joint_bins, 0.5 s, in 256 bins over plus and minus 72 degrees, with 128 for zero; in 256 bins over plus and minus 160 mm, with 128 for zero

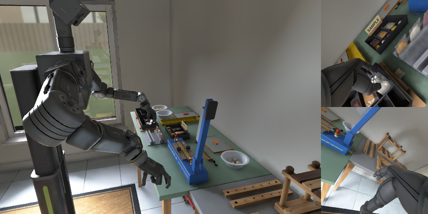R joints 17 87 -66 131 6 -55 100, 344 -358 142, 0 0 -100, 94 -34 0, 74, tips 13 -4 105, 20 83 106, 6 83 105, -9 34 55, -18 33 50. L joints 12 49 -21 76 51 -51 -4, 487 434 59, -18 6 -98, -98 10 18, 8, tips 13 -29 104, 20 -50 105, 6 -50 105, -9 -35 52, -18 -33 47. Torso joints 865. Base. Camera 218 -972 652, 23 92 -32, 97 -25 -2

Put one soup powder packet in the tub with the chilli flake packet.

128 128 128 128 128 128 128 236 128 128 128 128 128 128 128 128 128 128 128 128 128 128 128 123 126 131 128 126 141 127 69 128 129 128 128 126 128 128 126 128 128 129 129 128 128 129 128 128 128 128
